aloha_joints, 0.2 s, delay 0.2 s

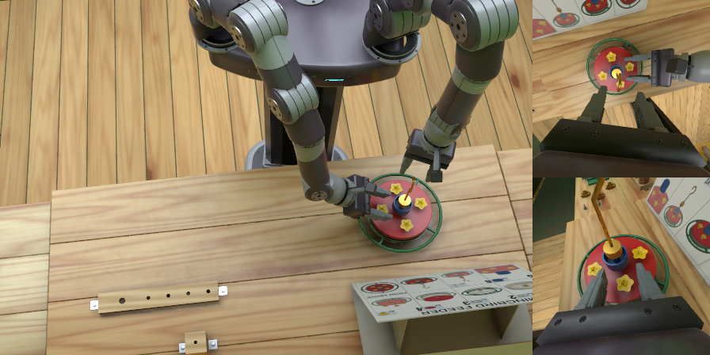R joints -41 68 56 41 116 46 17, 317 230 84, -7 80 -59, 100 7 -1, 52. L joints 27 26 25 131 112 8 29, 295 278 253, 8 -10 -99, -22 -97 8, 50. Torso joints 957. Base. Camera 945 13 1589, -41 -5 -91, -9 100 -2
[0.470, 0.448, 0.440, 2.278, 1.951, 0.135, 0.501, 0.53, -0.724, 1.193, 0.978, 0.717, 2.029, 0.802, 0.301, 0.55, 0.957, 0.000, 0.000, 0.000]

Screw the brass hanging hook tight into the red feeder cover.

[0.345, 0.589, 0.233, 2.311, 1.967, 0.002, 0.646, 0.53, -0.725, 1.190, 0.980, 0.718, 2.031, 0.802, 0.298, 0.55, 0.957, 0.000, 0.000, 0.000]
